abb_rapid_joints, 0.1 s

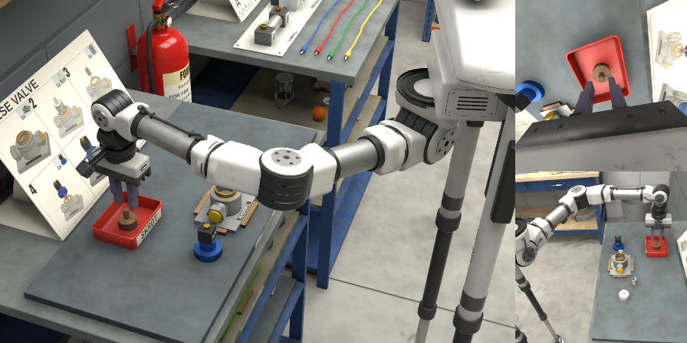R joints -47 98 89 77 -98 -93 -97, 837 81 971, 0 0 -100, 92 -40 0, 27. Torso joints 639. Base. Camera 480 1257 1997, 6 -78 -62, -100 -7 0
MoveAbsJ [-46.6,98.0,88.8,77.0,-97.7,-92.9,-97.1], vmax, fine, tool0;
g_MoveTo 26.7;
Set_torso [639.3];
Set_base [0.0,0.0,0.0];

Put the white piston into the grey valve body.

MoveAbsJ [-47.8,101.0,87.1,82.2,-100.6,-94.3,-101.6], vmax, fine, tool0;
g_MoveTo 34.7;
Set_torso [638.2];
